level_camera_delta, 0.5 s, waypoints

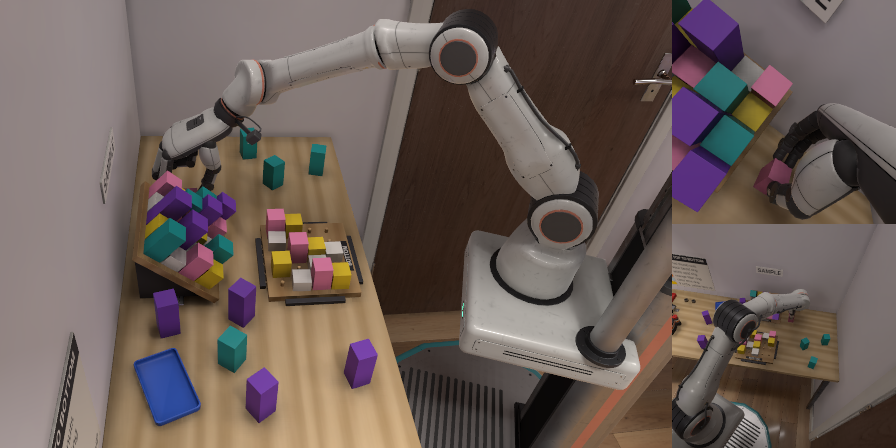R -220 831 1013, -3 100 -1, -98 -3 -21, 30, tips 22 41 176, 34 93 178, 9 93 178, -14 57 90, -30 56 81. Base. Camera 892, 8 66 75, 99 -12 0

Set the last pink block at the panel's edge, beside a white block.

R515475505500500500485t503531489i498484496m499484494r500501494l501502495 B500500500
